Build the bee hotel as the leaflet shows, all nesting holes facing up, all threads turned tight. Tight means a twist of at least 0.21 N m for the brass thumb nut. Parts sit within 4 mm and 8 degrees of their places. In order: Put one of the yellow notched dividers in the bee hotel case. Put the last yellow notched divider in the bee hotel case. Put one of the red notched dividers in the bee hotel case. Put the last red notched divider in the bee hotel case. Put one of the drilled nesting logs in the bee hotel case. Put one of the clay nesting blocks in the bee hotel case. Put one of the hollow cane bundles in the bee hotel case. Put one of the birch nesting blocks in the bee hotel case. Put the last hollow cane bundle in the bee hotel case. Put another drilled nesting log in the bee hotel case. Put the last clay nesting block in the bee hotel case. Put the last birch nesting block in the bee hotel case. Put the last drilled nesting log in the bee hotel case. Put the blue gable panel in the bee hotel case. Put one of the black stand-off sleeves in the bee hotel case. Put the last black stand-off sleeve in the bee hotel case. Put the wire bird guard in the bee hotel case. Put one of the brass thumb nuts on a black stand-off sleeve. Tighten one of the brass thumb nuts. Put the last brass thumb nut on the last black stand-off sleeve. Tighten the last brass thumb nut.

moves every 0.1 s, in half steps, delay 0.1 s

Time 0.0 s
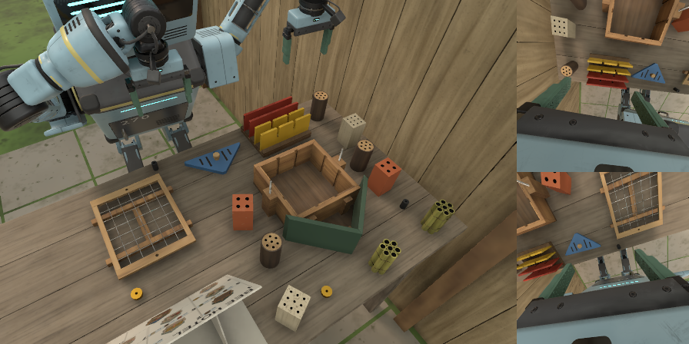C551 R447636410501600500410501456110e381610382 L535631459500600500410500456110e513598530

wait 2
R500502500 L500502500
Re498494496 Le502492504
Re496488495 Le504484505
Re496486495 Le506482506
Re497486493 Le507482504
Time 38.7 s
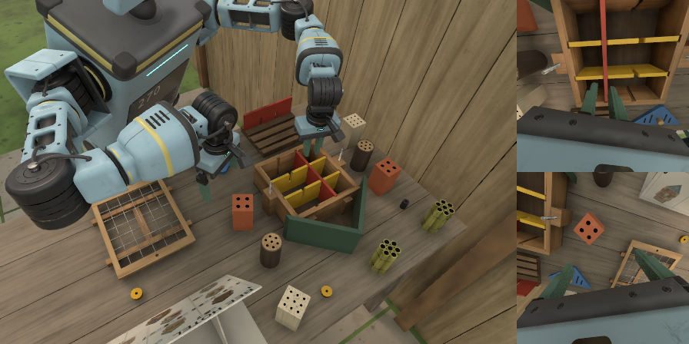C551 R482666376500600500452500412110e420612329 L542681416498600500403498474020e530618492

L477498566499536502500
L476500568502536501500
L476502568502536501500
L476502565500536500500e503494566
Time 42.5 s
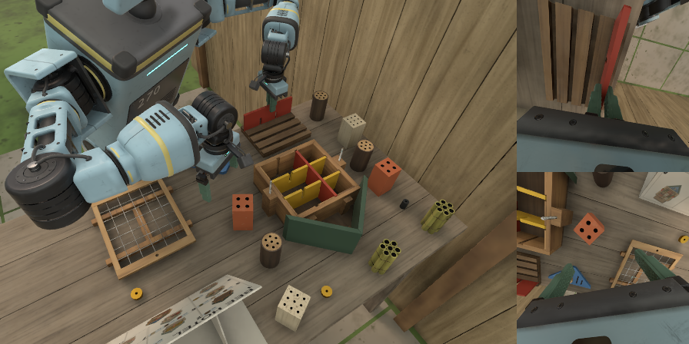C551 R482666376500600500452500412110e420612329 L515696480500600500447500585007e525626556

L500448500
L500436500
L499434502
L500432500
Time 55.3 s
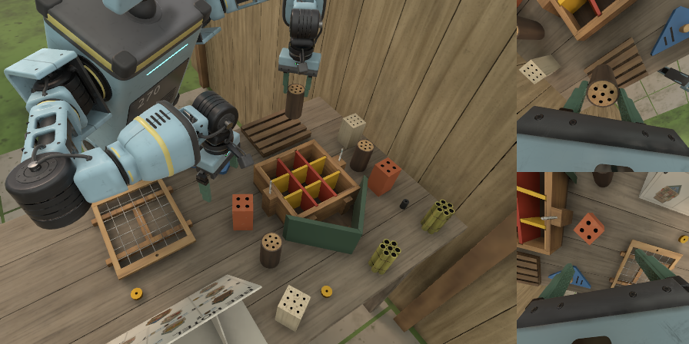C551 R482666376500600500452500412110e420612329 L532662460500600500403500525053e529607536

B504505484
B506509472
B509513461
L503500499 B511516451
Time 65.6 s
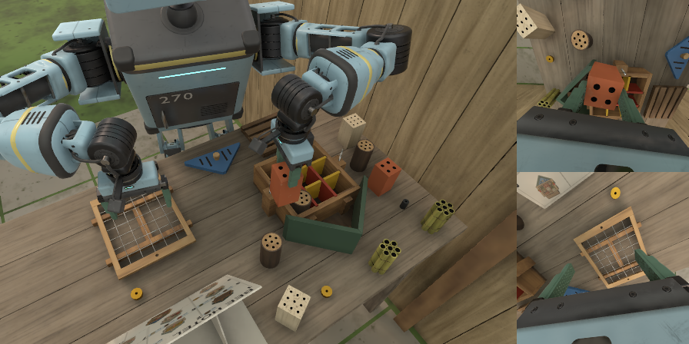C551 R438666354500600500404500471110e361612364 L523653373499600501463499593055e577604427

L582524550500484500500e552522578
L576524552500486500500e543522574
L558522546501488498500
L541514536501492498500
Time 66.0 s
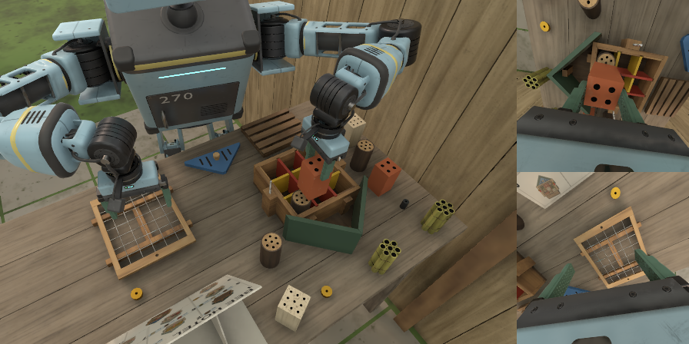C551 R438666354500600500404500471110e361612364 L541659383499600500452499588055e589609444

L520504517
L506500506
hold
hold
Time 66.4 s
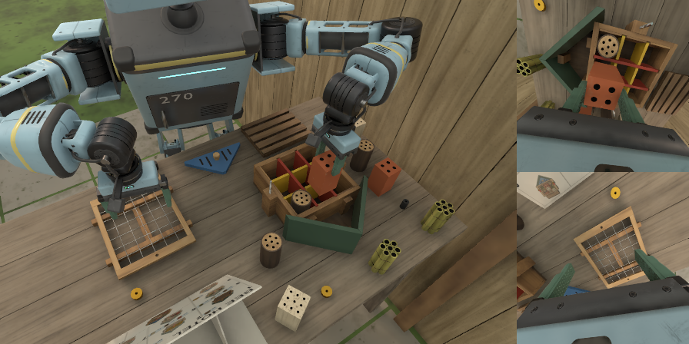C551 R438666354500600500404500471110e361612364 L547662388500600501449499586055e592611450

L501518498
L501536498
L500538500
L500532500
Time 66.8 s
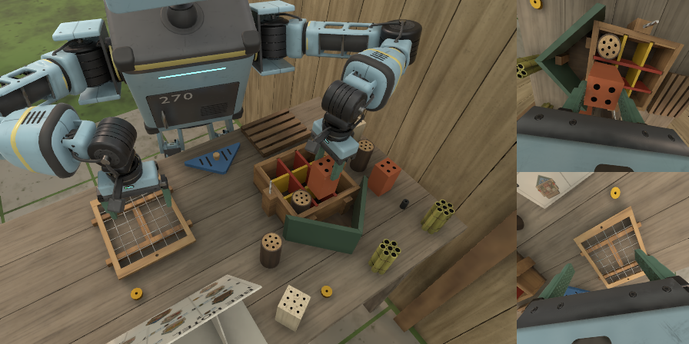C551 R438666354500600500404500471110e361612364 L547667388500600501449499586055e592613450

L500530500
L499534502
L499540502e503512502
L500548500e503510502
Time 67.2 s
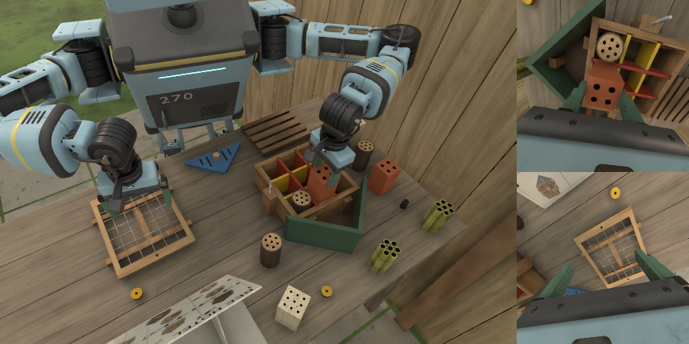C551 R438666354500600500404500471110e361612364 L547675388500600501449499586055e592616450

L500552500
L500552500500500500500
L500542500
L500528500
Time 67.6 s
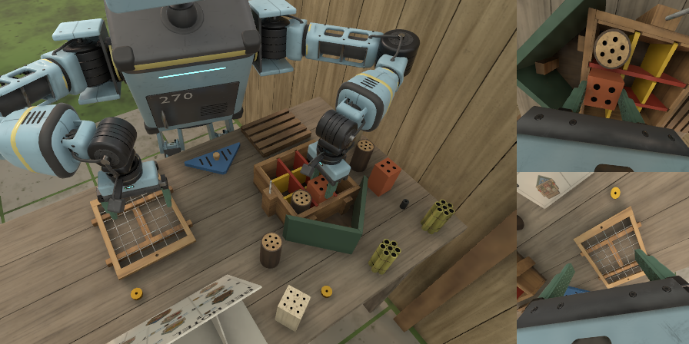C551 R438666354500600500404500471110e361612364 L547687388500600501449499586055e592620449

L499514502
hold
hold
L500500500500500500510
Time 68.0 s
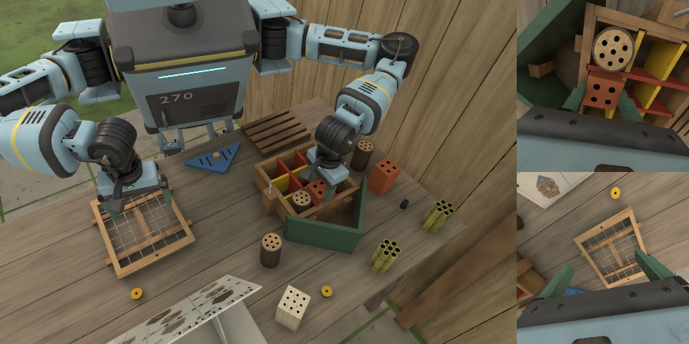C551 R438666354500600500404500471110e361612364 L547690388500600500449500586055e592622449

L500500500500500500508
hold
hold
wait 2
L500476500
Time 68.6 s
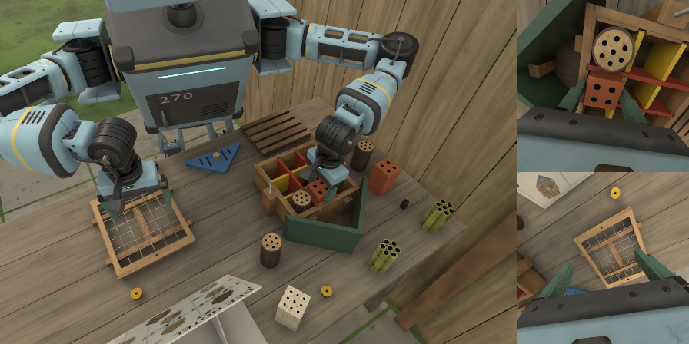C551 R438666354500600500404500471110e361612364 L547690388500600500449500586063e592622449

L502452497500498500503
L517446480500494500500
L536456459500490500500e495480490
L553476439500486500500e491484480
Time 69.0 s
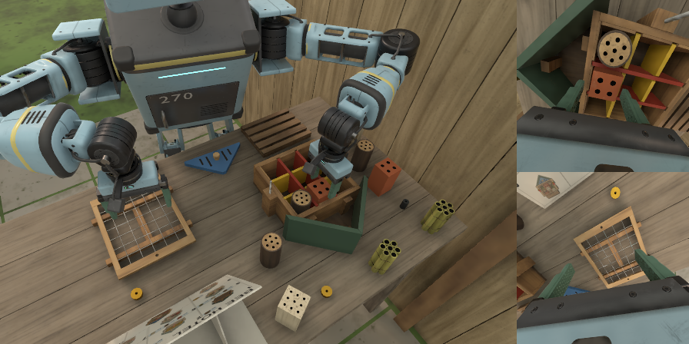C551 R438666354500600500404500471110e361612364 L549682386500600500447500585066e592619449

L562494428500486500504
L567504424500486500500
L568508422500486500503
L568508422500488500500
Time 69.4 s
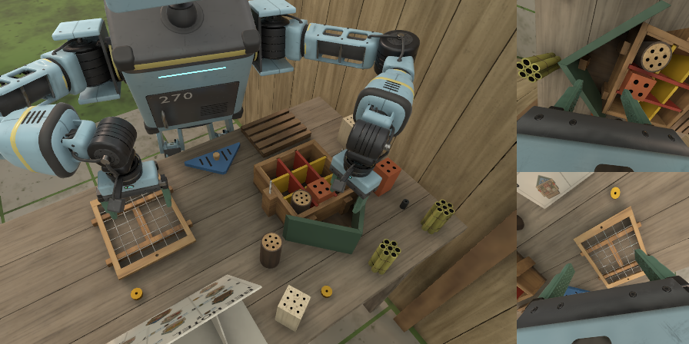C551 R438666354500600500404500471110e361612364 L562679371499600501439499579070e590618443

L567510424500488500500e470502446
L567510424498488499500
L563506426498488499503
L550508439498490499500
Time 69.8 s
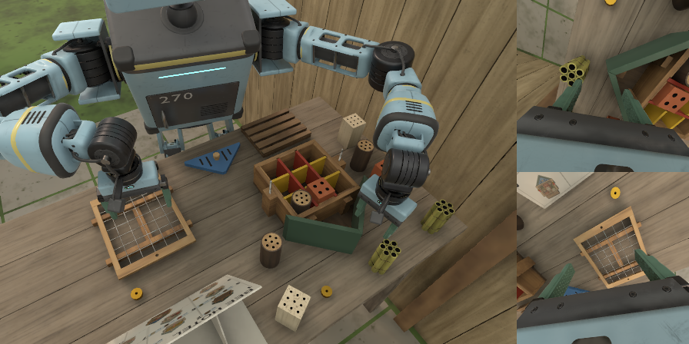C551 R438666354500600500404500471110e361612364 L576681355499600501432499573073e583619431

L538506455498492499500
L522504476
L507502493
hold
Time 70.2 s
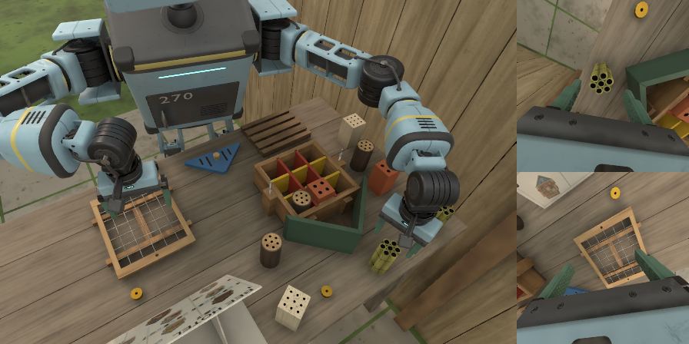C551 R438666354500600500404500471110e361612364 L585682345498600500427499569076e576622421

hold
L502522501499504497500
L504544500499506497500
L504552500500504500500
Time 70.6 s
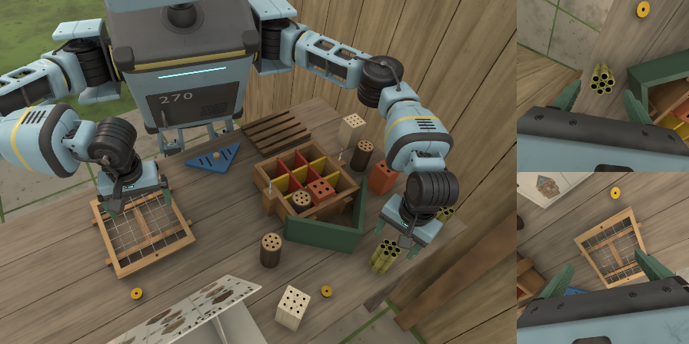C551 R438666354500600500404500471110e361612364 L585684345500600500428500570076e576622421

L501542498
L498524499
hold
hold
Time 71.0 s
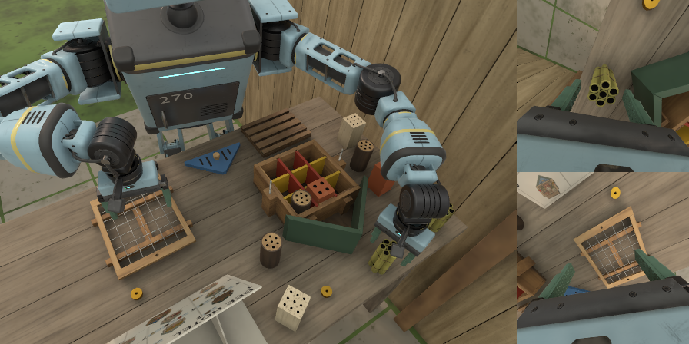C551 R438666354500600500404500471110e361612364 L586692345499600500429500571076e576627421

L502500501500500500463
hold
hold
hold
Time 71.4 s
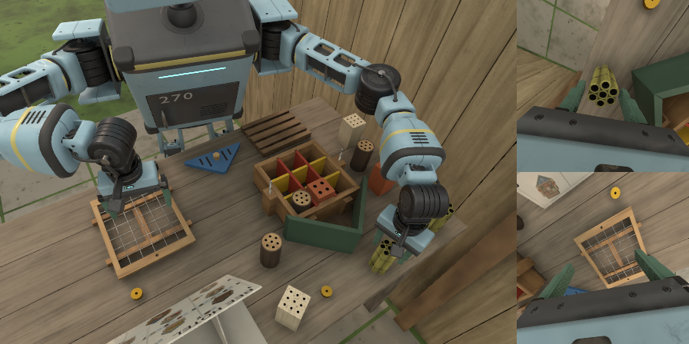C551 R438666354500600500404500471110e361612364 L586693345500600500429500571061e576627421

hold
hold
hold
L500500500500500500492
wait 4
L499470502500502500500e502478504
L500438504500504500500
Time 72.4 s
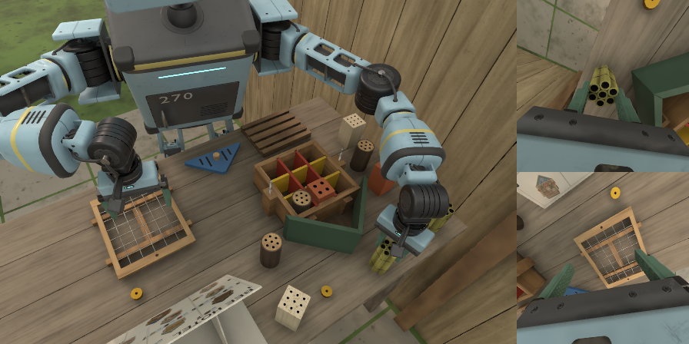C551 R438666354500600500404500471110e361612364 L586692345499600500430500571045e576627421

L500414514500506500500
L500408531500508500500
L504408550500508500500
L504422569502508501500e541458571
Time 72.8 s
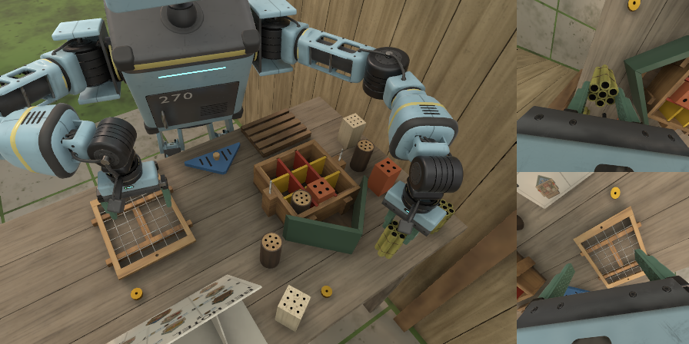C551 R438666354500600500404500471110e361612364 L586673350500600499433501575045e579618425

L500440585502510501500
L496456597502510501500
L485468599500508500500
L469476598502508501500
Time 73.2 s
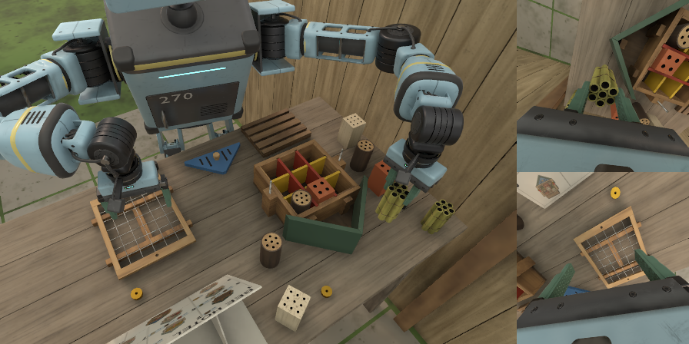C551 R438666354500600500404500471110e361612364 L585661369500600499439501579045e589612443

L448482590502510501500e523502576
L433492580502510501500e515500562
L421502573502508501500e510504544
L420510563501508503500e508508536
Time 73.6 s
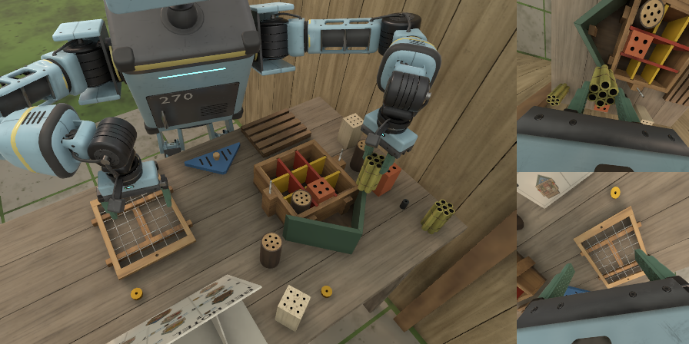C551 R438666354500600500404500471110e361612364 L573657387500600499444501583045e594613460

L438522546501508503500e505508522
L459530531502506501500
L479522515
hold
